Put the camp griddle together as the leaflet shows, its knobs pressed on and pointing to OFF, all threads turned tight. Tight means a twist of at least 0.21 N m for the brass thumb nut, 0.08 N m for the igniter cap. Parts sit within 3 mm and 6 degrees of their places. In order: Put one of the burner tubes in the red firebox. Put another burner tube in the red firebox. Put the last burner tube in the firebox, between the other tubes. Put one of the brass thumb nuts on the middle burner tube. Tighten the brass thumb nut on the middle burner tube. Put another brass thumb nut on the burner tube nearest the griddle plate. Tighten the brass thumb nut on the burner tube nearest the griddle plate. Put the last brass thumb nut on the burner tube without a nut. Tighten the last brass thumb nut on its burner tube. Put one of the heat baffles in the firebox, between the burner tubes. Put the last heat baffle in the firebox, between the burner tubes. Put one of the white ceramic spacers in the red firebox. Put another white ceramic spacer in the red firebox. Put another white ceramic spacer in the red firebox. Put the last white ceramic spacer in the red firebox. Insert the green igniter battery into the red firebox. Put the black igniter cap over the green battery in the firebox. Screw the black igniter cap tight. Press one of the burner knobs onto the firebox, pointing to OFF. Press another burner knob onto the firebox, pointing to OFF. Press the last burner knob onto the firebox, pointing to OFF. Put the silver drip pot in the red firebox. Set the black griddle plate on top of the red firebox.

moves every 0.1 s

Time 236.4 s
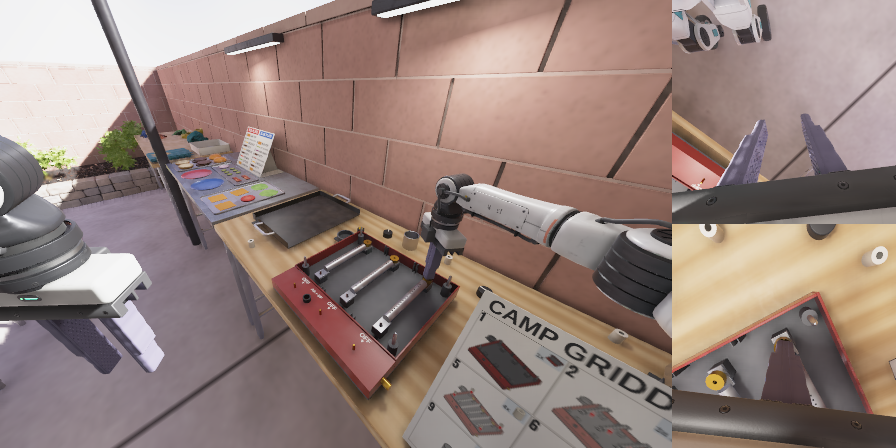C532 R565618367500600500520500402000e590546296 L430583290500600500400500496046e368530248

R500500500500441500500
R499500500500441500500
R500500500500441500500
R500500500500441500500
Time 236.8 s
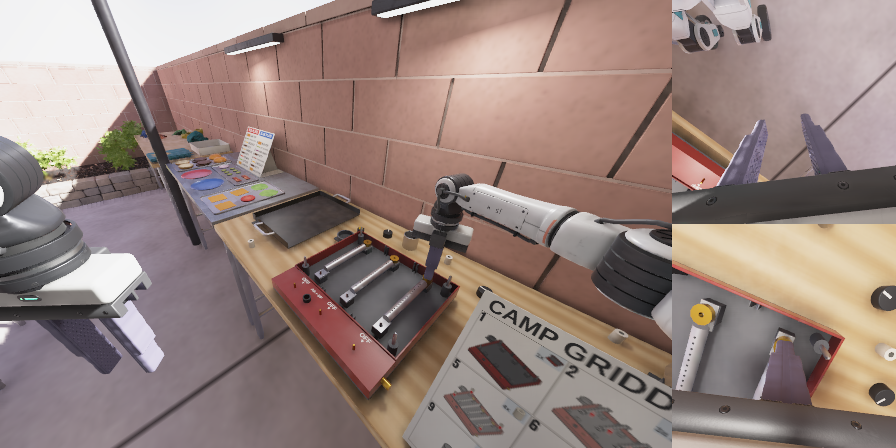C532 R565618367500600500589500455000e590546296 L430583290500600500400500496046e369530248

R500500500500441500500
R500500500500441500500
R500500500500441501500
R500500500500441501500
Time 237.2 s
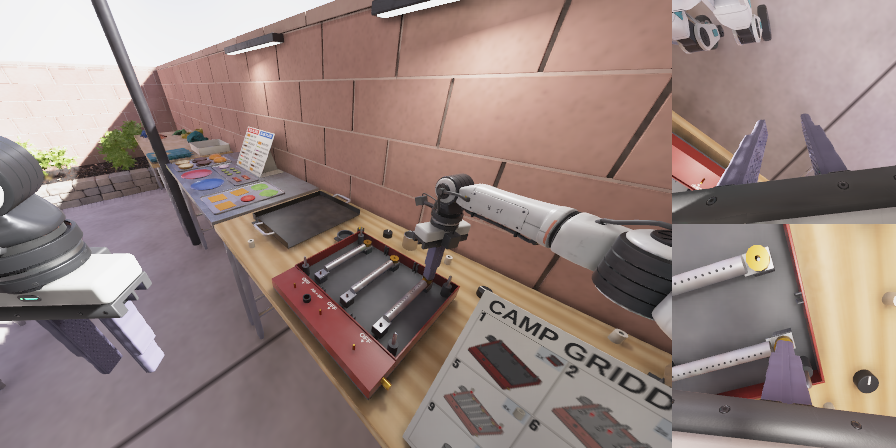C532 R565618367500600500591500541000e590547296 L430583290500600500400500496046e369530248

R500500501500441500500
R500500501500441500500
R499500500500441500500
R500500499500441500500
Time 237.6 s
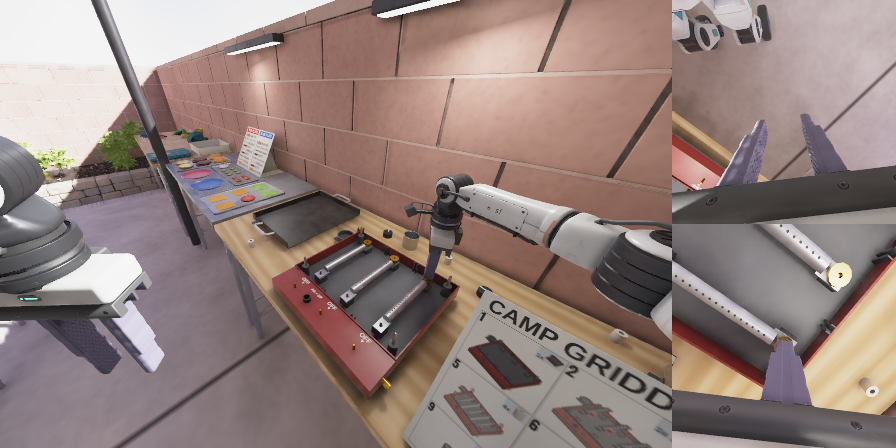C532 R565618367500600500525500597000e590547296 L430583290500600500400500496046e368530248

R500500500500441500500
R500500500500441500500
R500500500500440500500
R501500500500440500500
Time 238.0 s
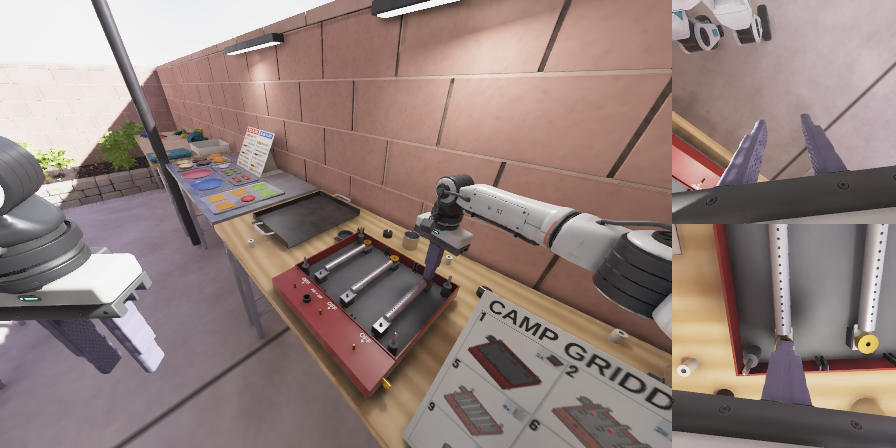C532 R565618367500600500440500580000e590547296 L430583290500600500400500496046e368530248

R500500500500441500500
R500501500500441500500
R500501500500441500500
R500500500500445500500
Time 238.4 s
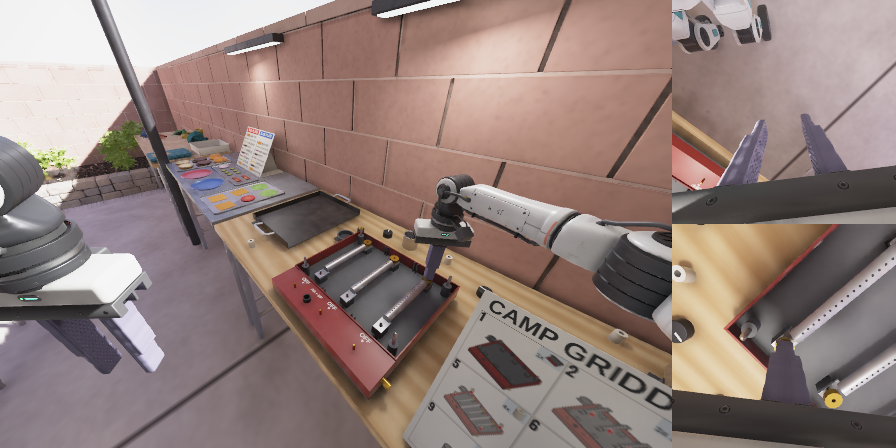C532 R565618367500600500400499504000e590547296 L430583290500600500400500496046e368530248

R500503500500466499500
R500505500500492499500
R500504500500522500500
R500504500500544500500
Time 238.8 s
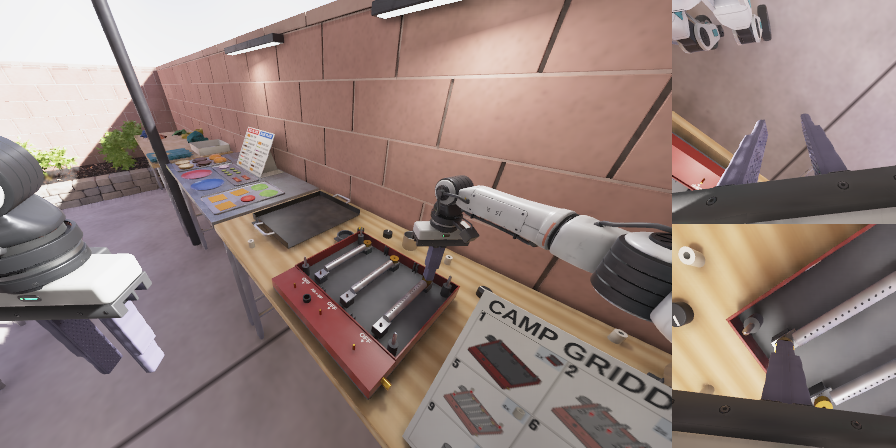C532 R565619367500600500400500507000e590547296 L430583290500600500400500496046e369530249

R500504500500554500500
R500504500500557500500e501498499
R500504500500557500500
R500504500500557500500
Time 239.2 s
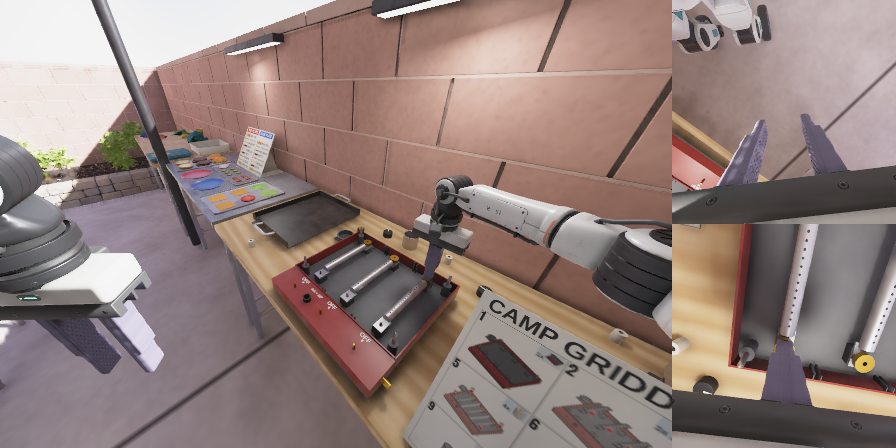C532 R565619367500600500438500578000e590546296 L430583290500600500400500496046e369530249

R501504500500557500500
R501504500500557500500
R501504500500557500500
R501504500500557500500
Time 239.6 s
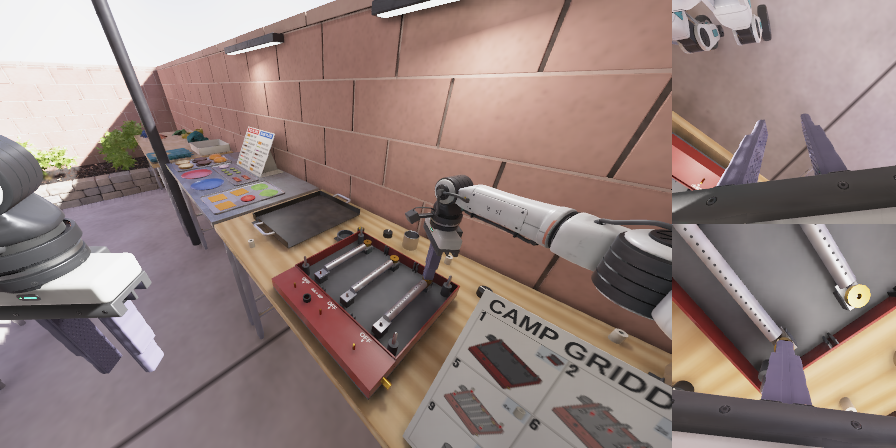C532 R565619367500600500517500598000e590547296 L430583290500600500400500496046e369530249

R501504500500557500500
R501504500500557500500
R501504500500557500500
R501504500500556500500
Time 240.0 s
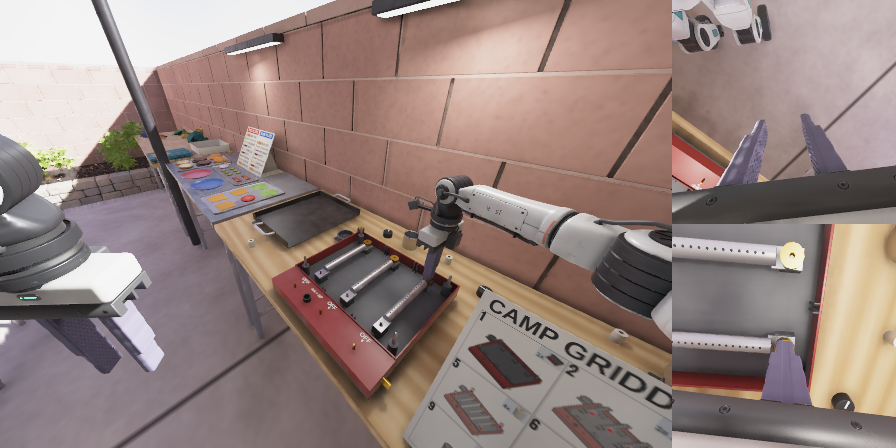C532 R565619367500600500585500553000e590547296 L430583290500600500400500496046e369530249

R501504500500556500500
R500504500500557500500
R500504500500557500500
R499504500500553500500
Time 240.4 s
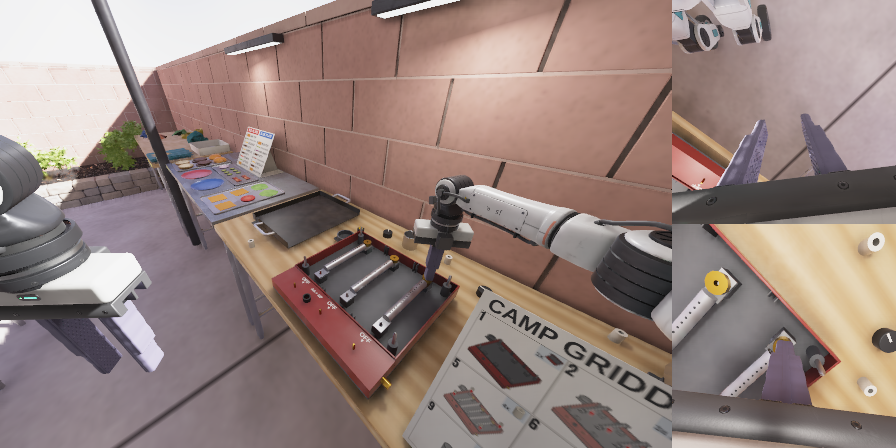C532 R565619367500600500596500473000e590547297 L430583290500600500400500496046e369530249

R499504501500533500500
R499504501500512500500
hold
hold
R500500501500500500537
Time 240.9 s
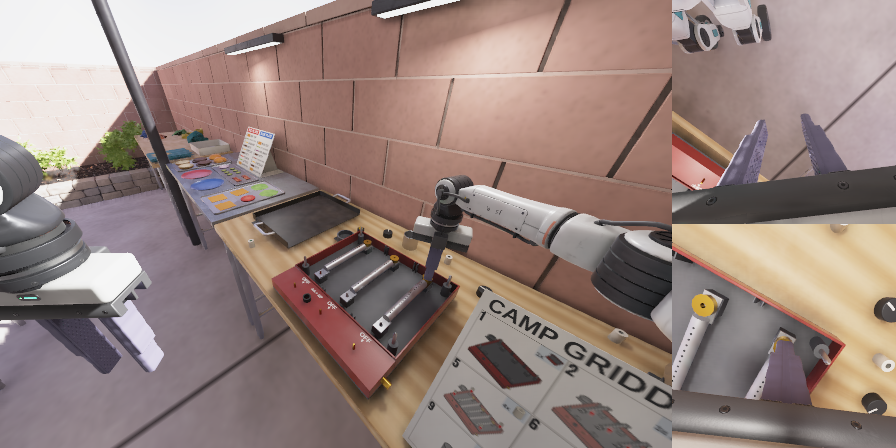C532 R565619367500600500589500454000e590547296 L430583290500600500400500496046e369530249

R500497501
R500497501500497500500
R500498500500494500500
R500503500500495500500
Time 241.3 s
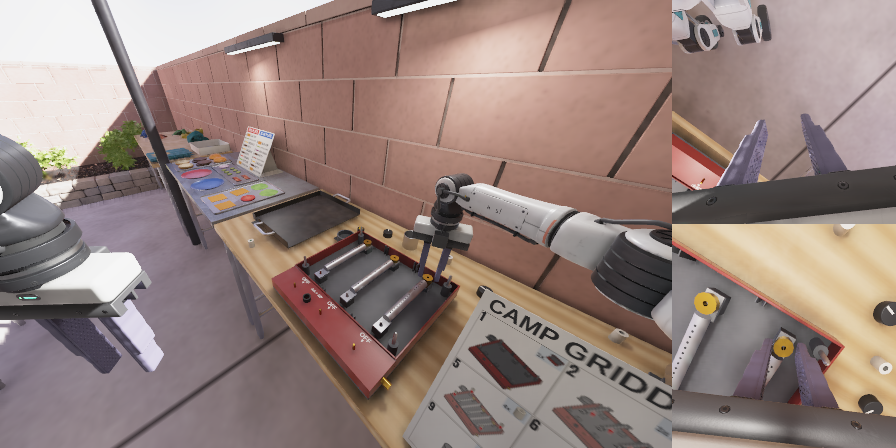C532 R565618367500600500591500458037e590546296 L430583290500600500400500496046e369530248

R500507500
R500508500
R500506500
hold
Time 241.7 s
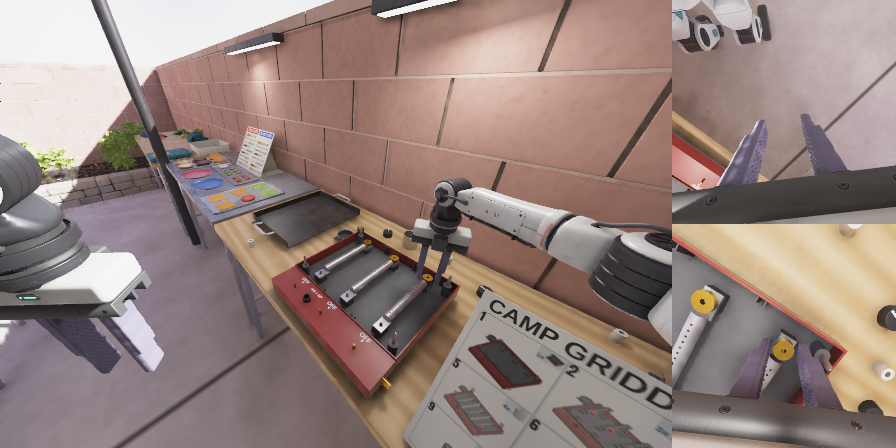C532 R565621367500600500592500460037e590548296 L430583290500600500400500496046e369530248

hold
R500500500500500500463
hold
hold
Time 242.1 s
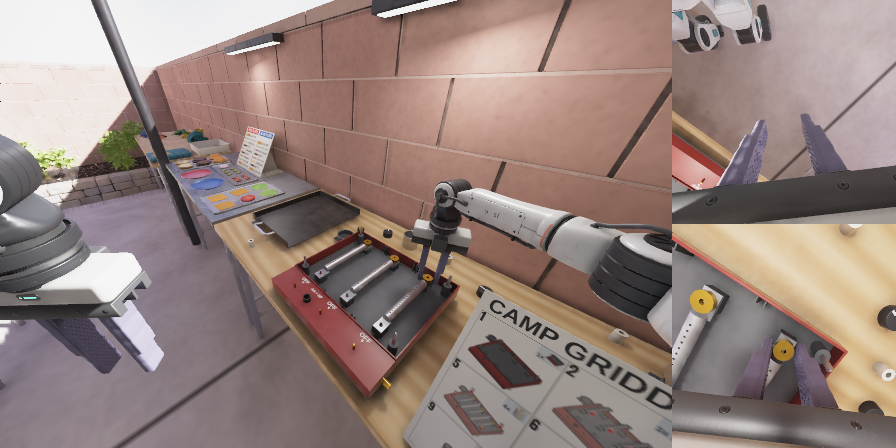C532 R565621367500600500592500460026e590548296 L430583290500600500400500496046e369530248

hold
hold
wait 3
R500500500500507500500
R500500500500514500500
